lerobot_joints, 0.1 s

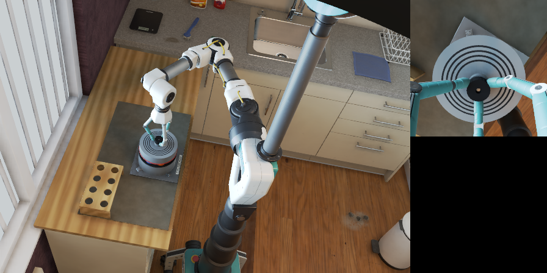R joints 72 82 -72 128 -92 92 55, 327 -307 174, 0 0 -100, -99 16 0, 29, tips 0 -21 198, 17 11 199, -18 11 199. Torso joints 485. Base. Camera 388 827 1610, -14 -62 -77, -99 5 14
{"j1.pos": 72.0, "j2.pos": 82.3, "j3.pos": -71.9, "j4.pos": 128.4, "j5.pos": -92.0, "j6.pos": 91.6, "j7.pos": 55.0, "grip.pos": 17, "thumb_x.pos": 0.0, "thumb_y.pos": -21.1, "thumb_z.pos": 198.3, "index_x.pos": 17.4, "index_y.pos": 11.0, "index_z.pos": 199.1, "middle_x.pos": -18.4, "middle_y.pos": 10.9, "middle_z.pos": 199.2, "t1.pos": 484.5, "forward.pos": 0.0, "left.pos": 0.0, "turn_left.pos": 0.0}

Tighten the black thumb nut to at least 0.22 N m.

{"j1.pos": 71.0, "j2.pos": 82.4, "j3.pos": -70.6, "j4.pos": 128.4, "j5.pos": -92.0, "j6.pos": 91.8, "j7.pos": 94.3, "grip.pos": 8, "thumb_x.pos": 0.0, "thumb_y.pos": -12.1, "thumb_z.pos": 196.3, "index_x.pos": 3.4, "index_y.pos": 3.0, "index_z.pos": 194.1, "middle_x.pos": -4.4, "middle_y.pos": -0.1, "middle_z.pos": 194.3, "t1.pos": 484.6, "forward.pos": 0.0, "left.pos": -0.1, "turn_left.pos": 0.0}
